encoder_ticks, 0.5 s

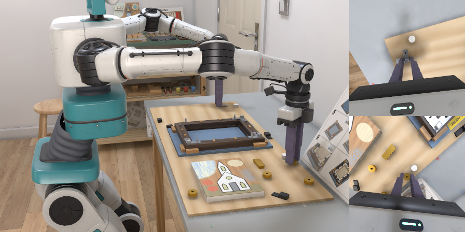R joints 97 32 -115 59 -73 75 80, 595 -287 810, 0 0 -100, 83 56 0, 23. L joints 99 39 -116 72 -77 73 20, 560 301 805, 0 0 -100, -16 -99 0, 24. Torso joints 296. Base. Camera 18 -1316 1350, 20 92 -33, 98 -22 -3
3147,2407,735,2722,1213,2897,2959,23,3171,2494,723,2866,1177,2874,2271,24,296,0,0,2048

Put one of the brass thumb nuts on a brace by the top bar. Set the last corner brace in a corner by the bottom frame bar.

3147,2407,735,2722,1213,2897,2959,0,3188,2498,728,2873,1181,2892,2272,0,296,0,0,2048
